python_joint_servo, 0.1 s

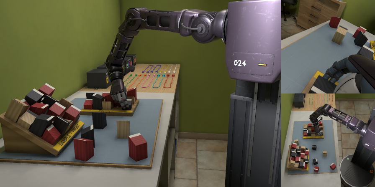R joints -5 102 -89 66 24 74 44, 97 -534 52, -19 25 -95, 80 60 0, 34, tips 13 15 104, 20 62 105, 5 62 105, -8 35 47, -18 35 43. Torso joints 668. Base. Camera 877 276 393, -71 -66 -25, -67 74 -2
arm.servo_j([-0.081, 1.776, -1.558, 1.159, 0.412, 1.288, 0.765])
arm.gripper.move(0.034)
arm.move_thumb(0.013, 0.015, 0.104)
arm.move_index(0.020, 0.062, 0.105)
arm.move_middle(0.005, 0.062, 0.105)
arm.move_ring(-0.008, 0.035, 0.047)
arm.move_little(-0.018, 0.035, 0.043)
torso.move(0.668)
base.move(0.000, 0.000, 0.000)

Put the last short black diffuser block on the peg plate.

arm.servo_j([-0.081, 1.743, -1.557, 1.132, 0.410, 1.283, 0.759])
arm.gripper.move(0.019)
arm.move_thumb(0.015, 0.047, 0.093)
arm.move_index(0.018, 0.044, 0.101)
arm.move_middle(0.004, 0.046, 0.099)
